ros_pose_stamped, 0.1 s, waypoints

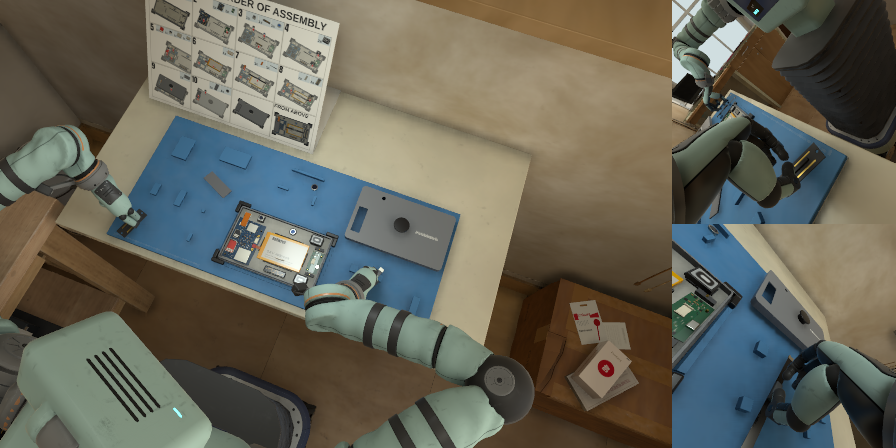R 448 -201 21, -1 -12 -99, 94 -34 3, 5, tips 15 28 91, 14 56 92, 6 36 62. L 409 312 29, 0 0 -100, 27 96 0, 0, tips 15 -31 90, 16 -49 92, 5 -36 63. Base. Camera 197 -206 996, 35 10 -93, 36 -93 3
right_pose: {position: {x: 0.4480, y: -0.2007, z: 0.0207}, orientation: {x: 0.816, y: 0.574, z: -0.041, w: 0.046}}
right_gripper: {position: 0.0054}
right_thumb: {thumb_x: 0.0146, thumb_y: 0.0282, thumb_z: 0.0906}
right_index: {index_x: 0.0144, index_y: 0.0561, index_z: 0.0920}
right_middle: {middle_x: 0.0056, middle_y: 0.0364, middle_z: 0.0622}
left_pose: {position: {x: 0.4090, y: 0.3116, z: 0.0286}, orientation: {x: 0.137, y: 0.990, z: -0.002, w: 0.001}}
left_gripper: {position: 0.0000}
left_thumb: {thumb_x: 0.0148, thumb_y: -0.0310, thumb_z: 0.0903}
left_index: {index_x: 0.0156, index_y: -0.0486, index_z: 0.0919}
left_middle: {middle_x: 0.0053, middle_y: -0.0362, middle_z: 0.0626}
base: {forward: 0.0000, left: 0.0000, turn_left: 0.000}

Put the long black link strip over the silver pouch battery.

right_pose: {position: {x: 0.4489, y: -0.2006, z: 0.0201}, orientation: {x: 0.816, y: 0.574, z: -0.040, w: 0.046}}
right_gripper: {position: 0.0051}
right_thumb: {thumb_x: 0.0144, thumb_y: 0.0282, thumb_z: 0.0912}
right_index: {index_x: 0.0144, index_y: 0.0562, index_z: 0.0919}
right_middle: {middle_x: 0.0055, middle_y: 0.0365, middle_z: 0.0608}
left_pose: {position: {x: 0.4090, y: 0.3119, z: 0.0282}, orientation: {x: 0.136, y: 0.991, z: 0.000, w: 0.000}}
left_thumb: {thumb_x: 0.0149, thumb_y: -0.0300, thumb_z: 0.0908}
left_index: {index_x: 0.0155, index_y: -0.0488, index_z: 0.0920}
left_middle: {middle_x: 0.0052, middle_y: -0.0362, middle_z: 0.0627}
base: {forward: -0.0006, left: 0.0000, turn_left: 0.000}
